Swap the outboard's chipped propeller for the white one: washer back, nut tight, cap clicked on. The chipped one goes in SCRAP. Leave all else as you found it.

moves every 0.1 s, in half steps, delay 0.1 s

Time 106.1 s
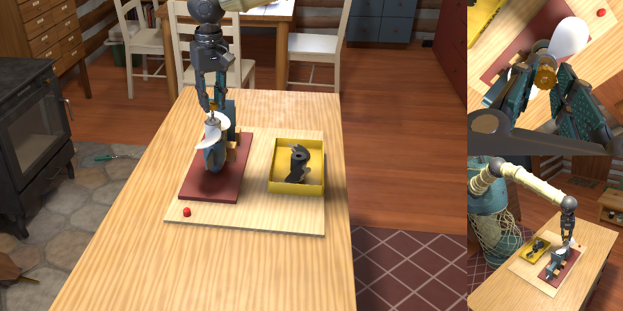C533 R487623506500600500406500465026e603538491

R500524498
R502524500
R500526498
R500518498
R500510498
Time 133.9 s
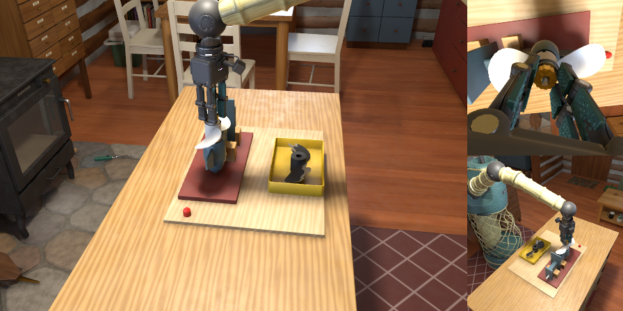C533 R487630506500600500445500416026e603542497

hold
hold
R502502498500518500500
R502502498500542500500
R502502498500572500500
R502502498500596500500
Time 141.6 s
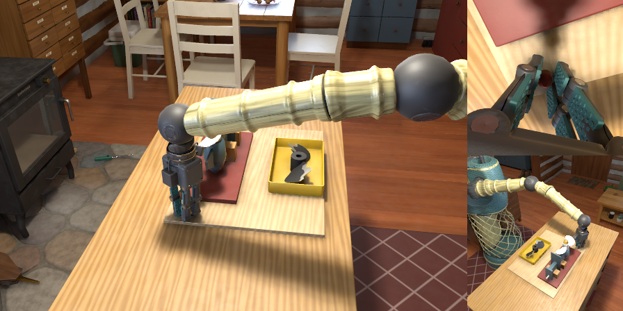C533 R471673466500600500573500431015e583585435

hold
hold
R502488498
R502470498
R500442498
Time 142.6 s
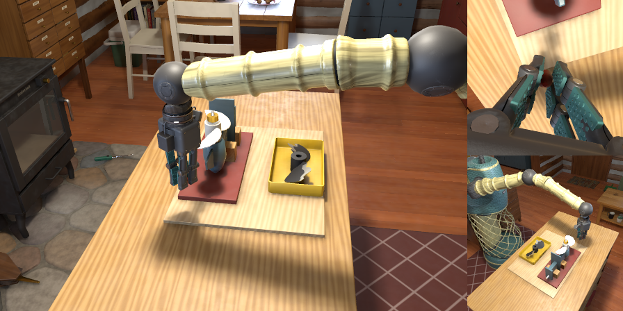C533 R471647466500600500573500431015e586574435

R506410510e512458513
R509420523e511460517
R518432549
R527444572
R533458585
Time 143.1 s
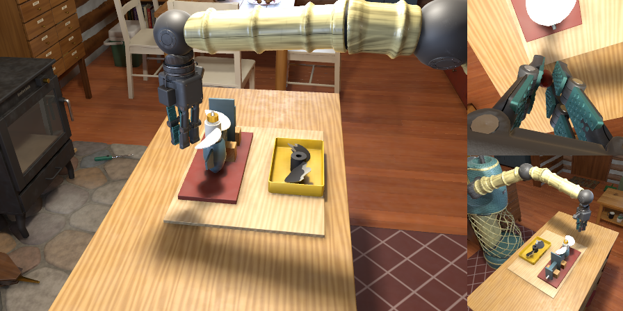C533 R474625474500600500573500431015e589563438

R536470590
R537484592
R535494592e509474526
R531502581
R525508563
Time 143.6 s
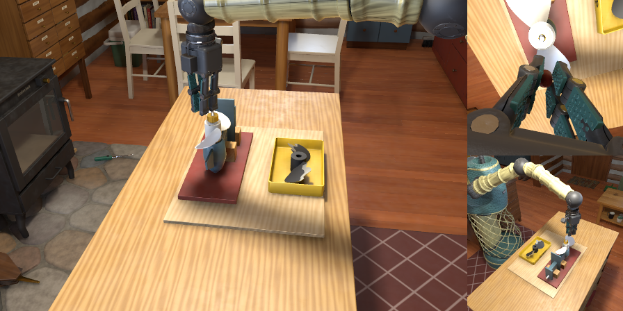C533 R485619500500600500573500431015e593551447

R516514540
R508514520
R503510507
hold
hold
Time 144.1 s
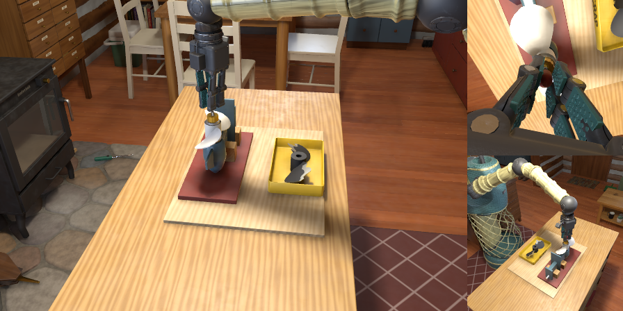C533 R487621506500600500573500431015e593551449

hold
R500510498
R500518498
R500522498
R502520498
R502518498
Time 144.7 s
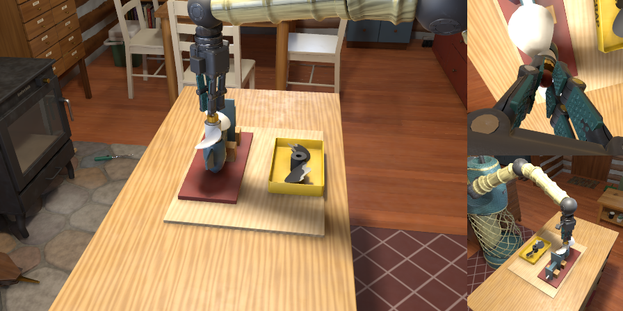C533 R487624506500600500573500431015e592552449

R502514500
R500512500
R500516500
R500520498
R500524500
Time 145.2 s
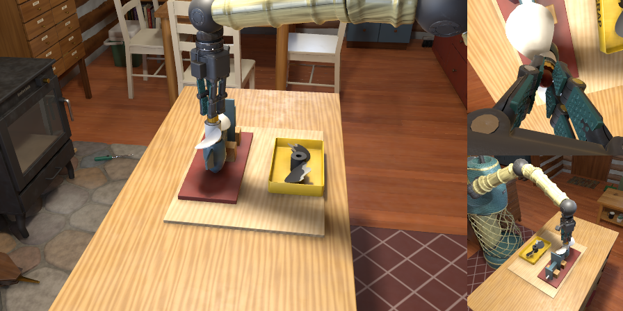C533 R487626506500600500573500431014e592552449

R500526498
R500530498
hold
hold
R502522500
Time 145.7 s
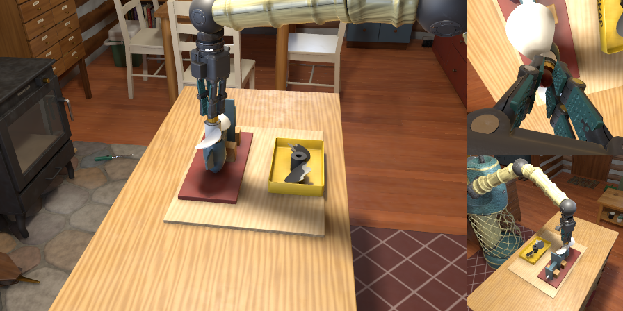C533 R487627506499600501573501431014e592553449

R502512500
R502506498
R502498498
hold
hold
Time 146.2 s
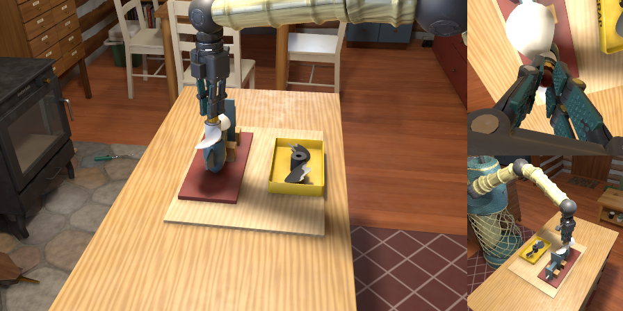C533 R487627506500600500573500431014e592552449

R502496498500500500515
hold
hold
R500502500
R500498500
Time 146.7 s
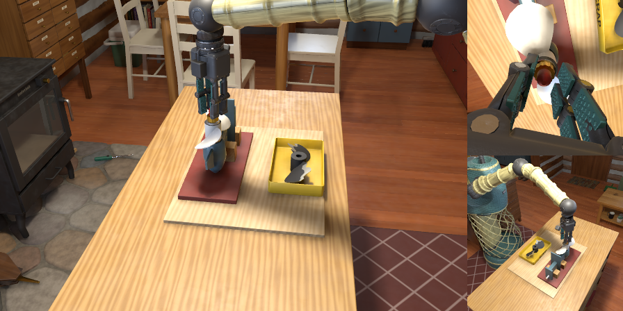C533 R487626506500600500573500431029e592552449

R500484500
R502460498500500500540e506488501
R505436497500500500540e512478503
R515422495500500500540e521462498
R534416495500500500540e532448486
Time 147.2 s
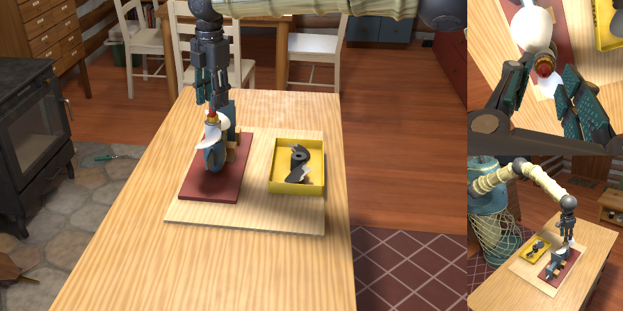C533 R487618506500600500573500431050e594549449

R553424491500500500540
R569436486
R570454487
R564472489
R549486492
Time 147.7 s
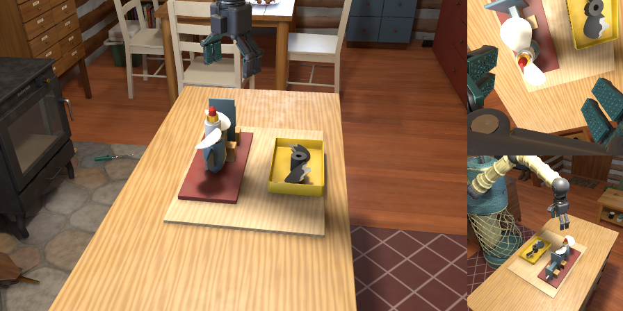C533 R502599503499600500573501431112e605534441

R532496495
R517500496
hold
R502502500
hold
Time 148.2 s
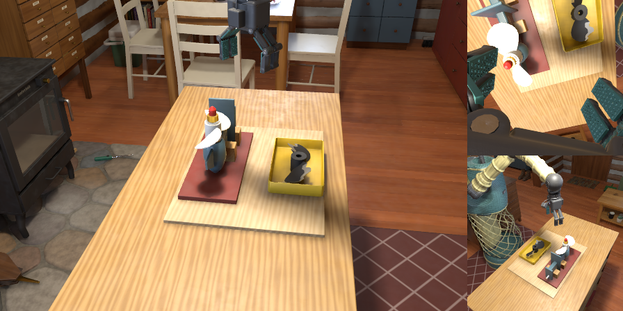C533 R509596502500600500573500431112e610528436

hold
hold
hold
hold
hold
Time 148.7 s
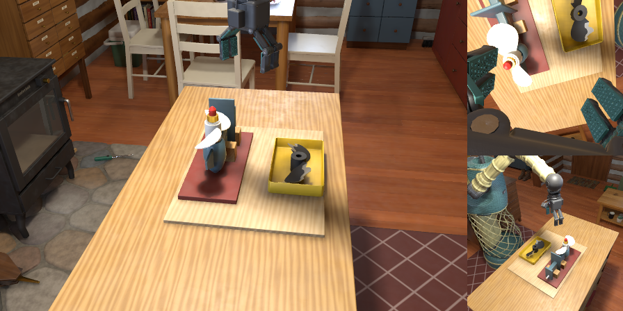C533 R509597502500600500573500431112e610529436

hold
hold
hold
hold
hold
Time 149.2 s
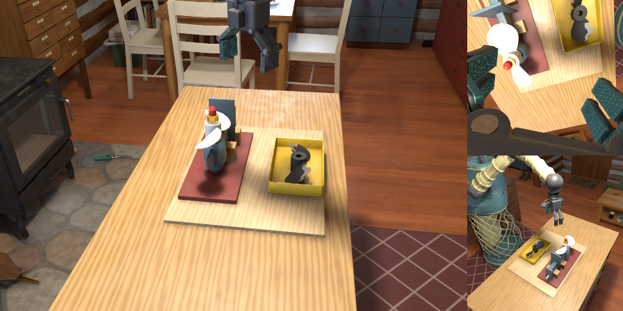C533 R509597502500600500573500431112e610529436

done
